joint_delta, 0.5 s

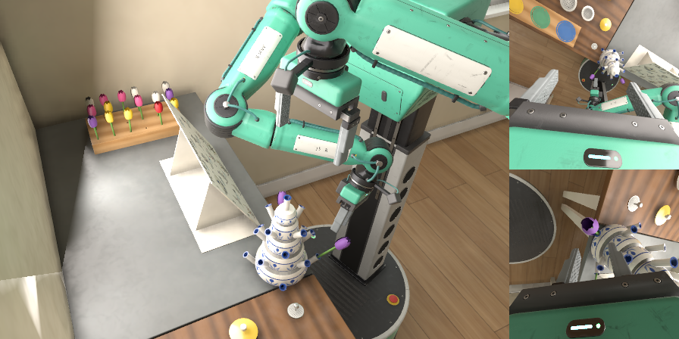R joints 64 -9 -117 112 40 -97 30, 287 120 953, 40 -2 -92, 90 18 39, 44. L joints 116 40 -89 100 -67 103 -117, 541 182 1418, 1 -1 -100, 0 -100 1, 110. Torso joints 832. Base. Camera 979 517 1862, -50 -52 -69, -73 68 2

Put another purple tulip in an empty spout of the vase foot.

R511644528653472435651497 L499501500501499499499500 T501 B500500500
